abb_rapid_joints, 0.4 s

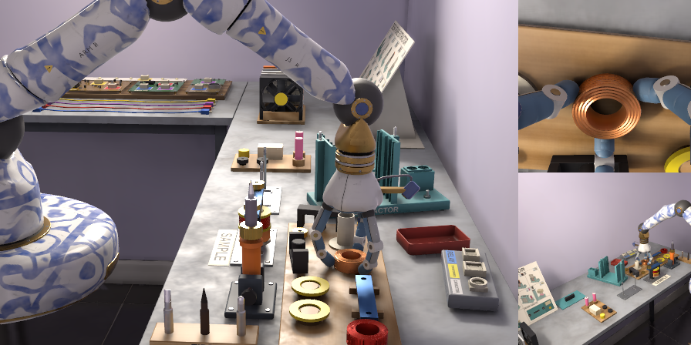R joints -9 48 1 80 0 53 120, 601 89 25, -1 0 -100, -35 -94 0, 48, tips 0 -31 146, 30 17 146, -26 15 146. Torso joints 506. Camera 607 -996 525, -13 94 -31, 99 14 0
MoveAbsJ [-8.9,47.7,0.7,80.2,-0.5,52.9,120.3], vmax, fine, tool0;
g_MoveTo 48.1;
Set_thumb [0.0,-31.5,146.3];
Set_index [29.9,17.1,146.2];
Set_middle [-26.2,14.9,146.4];
Set_torso [506.3];

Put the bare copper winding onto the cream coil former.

MoveAbsJ [-11.2,43.0,0.4,78.3,-0.1,59.4,122.1], vmax, fine, tool0;
g_MoveTo 32.1;
Set_thumb [0.0,-18.5,142.4];
Set_index [12.4,7.1,140.1];
Set_middle [-9.3,6.0,139.4];
